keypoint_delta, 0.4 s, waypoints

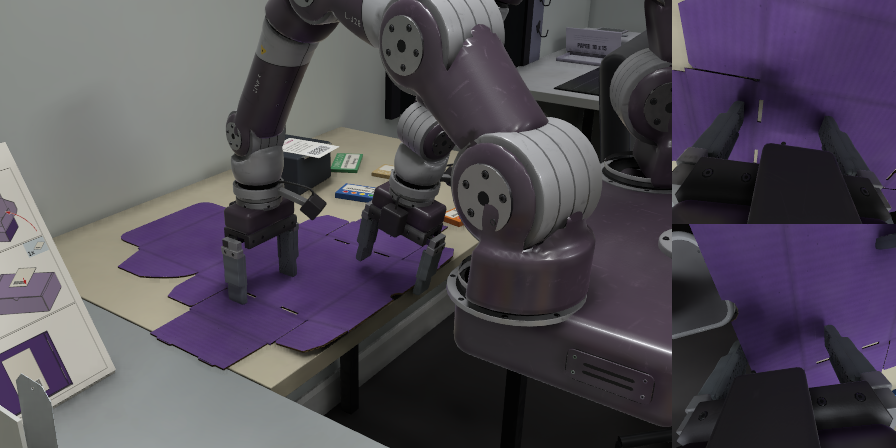R 76 522 1027, -18 97 15, -76 -24 60, 94. L -112 528 1004, 0 100 0, 63 0 78, 94. Base. Camera 543, -1 40 92, 100 1 0

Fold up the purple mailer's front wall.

R486466510505498497504504497 L501508499502501502497500495 B500500500
